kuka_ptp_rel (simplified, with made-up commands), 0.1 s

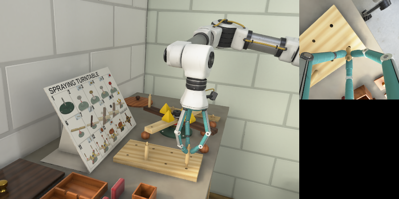R joints 106 3 -102 87 -79 79 147, 449 159 889, 0 0 -100, -42 91 0, 9, tips 0 -12 199, 9 5 199, -9 5 199. Torso joints 288. Base. Camera 324 855 1270, 34 -89 -30, -93 -37 5

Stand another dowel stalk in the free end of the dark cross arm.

PTP_REL {A1 1.14, A2 2.65, A3 0.64, A4 2.66, A5 0.65, A6 0.77, A7 0.03}
GRIP(0.0)
